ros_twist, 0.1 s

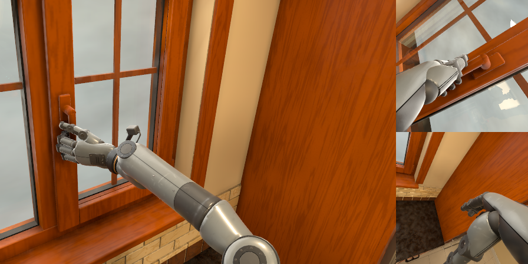R 433 60 1854, 0 0 -100, 100 0 0, 96, tips 17 -13 122, 29 106 123, 6 107 125, -18 107 121. L 727 744 1618, 91 41 5, 40 -90 14, 0, tips 66 -95 79, 27 -81 105, 6 -85 111, -16 -80 106. Camera -84 474 2054, 90 -3 -44, 3 -99 12

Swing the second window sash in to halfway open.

right_twist: {linear: {x: 0.000, y: 0.000, z: 0.000}, angular: {x: 0.00, y: 0.00, z: 0.00}}
right_gripper: {position: 0.096}
right_thumb: {thumb_x: 0.000, thumb_y: 0.000, thumb_z: 0.000}
right_index: {index_x: 0.000, index_y: 0.000, index_z: 0.000}
right_middle: {middle_x: 0.000, middle_y: 0.000, middle_z: 0.000}
right_ring: {ring_x: 0.000, ring_y: 0.000, ring_z: 0.000}
left_twist: {linear: {x: 0.010, y: -0.008, z: 0.006}, angular: {x: -0.07, y: -0.11, z: -0.01}}
left_gripper: {position: 0.000}
left_thumb: {thumb_x: 0.000, thumb_y: 0.000, thumb_z: 0.000}
left_index: {index_x: 0.000, index_y: 0.000, index_z: 0.000}
left_middle: {middle_x: 0.000, middle_y: 0.000, middle_z: 0.000}
left_ring: {ring_x: 0.000, ring_y: 0.009, ring_z: -0.010}
